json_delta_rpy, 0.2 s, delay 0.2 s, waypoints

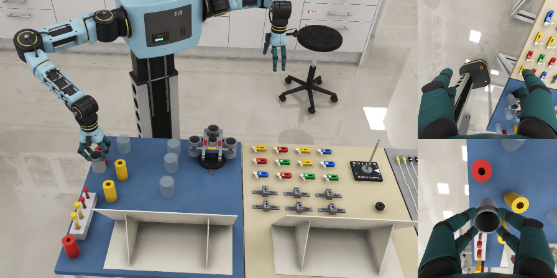R 348 -412 141, 1 0 -100, 44 90 0, 31, tips 19 -24 130, 19 24 130, -19 24 131, -19 -24 131. L 302 389 306, 0 0 -100, 96 -26 0, 112, tips 19 66 131, 19 -66 131, -19 -66 131, -19 66 131. Base. Camera 1479 -557 1226, -64 35 -68, 46 89 2

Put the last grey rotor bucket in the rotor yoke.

{"right": {"position": {"x": 32.9, "y": 84.4, "z": 60.0}, "rotation": {"roll": 0.0, "pitch": 0.2, "yaw": 0.1}, "grip": 0.15, "thumb": {"thumb_x": -0.3, "thumb_y": 8.1, "thumb_z": -1.9}, "index": {"index_x": 0.0, "index_y": -14.3, "index_z": -4.4}, "middle": {"middle_x": 0.0, "middle_y": -15.2, "middle_z": -4.4}, "ring": {"ring_x": 0.0, "ring_y": 15.9, "ring_z": -5.0}}, "left": {"position": {"x": 0.4, "y": 1.1, "z": -0.3}, "rotation": {"roll": -0.1, "pitch": 0.0, "yaw": 0.0}}, "base": {"forward": -0.4, "left": 0.0, "turn_left": 0.0}}
